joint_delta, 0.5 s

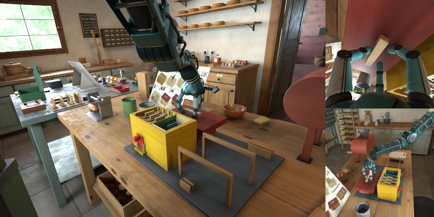R joints -57 44 37 -21 -45 -135, 407 492 119, -6 12 -99, -90 -43 1, 46, tips 0 -32 152, 27 16 152, -27 16 152. Torso joints 810. Base. Camera 122 -202 429, 21 91 -36, 97 -25 -6

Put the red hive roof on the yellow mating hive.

R500500499500501500490t500500500i493496500m507496500 B500500500
